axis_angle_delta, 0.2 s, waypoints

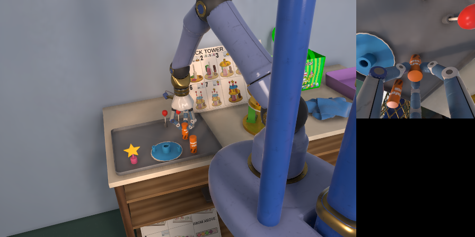R 515 36 67, 0 -1 -100, -18 -98 1, 22, tips 0 -19 146, 15 9 146, -17 10 146. Base. Camera -363 517 711, 76 -39 -52, -50 -86 -7

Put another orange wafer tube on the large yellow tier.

position: 0.0 -0.4 0.8; gripper: 0.7; thumb: 0.0 1.0 -0.4; index: -1.3 -0.7 -0.6; middle: 1.3 -0.7 -0.6
base: 0.0 0.0 0.0
